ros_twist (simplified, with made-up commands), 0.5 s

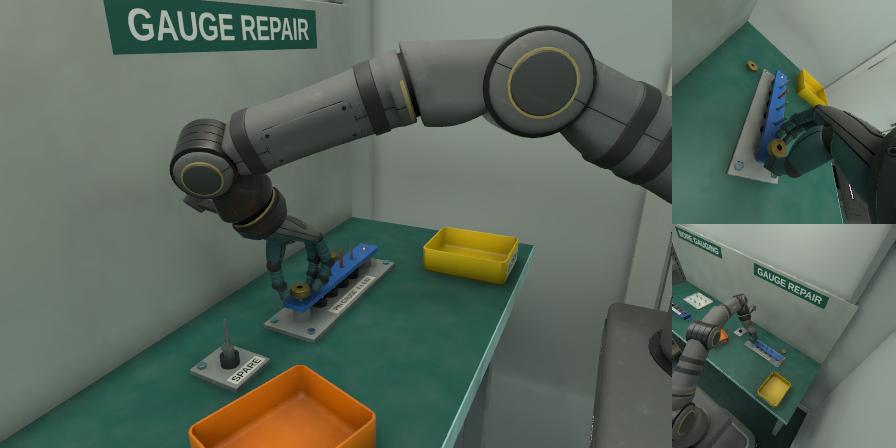R 525 109 856, 0 -1 -100, -37 -93 0, 30, tips 13 18 104, 20 60 106, 5 60 105. Base. Camera 199 552 1142, 48 -80 -35, -86 -51 -3

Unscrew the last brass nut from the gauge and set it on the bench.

twist: {linear: {x: -0.001, y: 0.000, z: 0.001}, angular: {x: 0.00, y: 0.00, z: 0.05}}
gripper: {position: 0.020}
thumb: {thumb_x: 0.000, thumb_y: 0.009, thumb_z: 0.000}
index: {index_x: 0.000, index_y: -0.011, index_z: 0.002}
middle: {middle_x: 0.000, middle_y: -0.010, middle_z: 0.000}
cmd_vel: {linear: {x: 0.000, y: 0.000}, angular: {z: 0.000}}
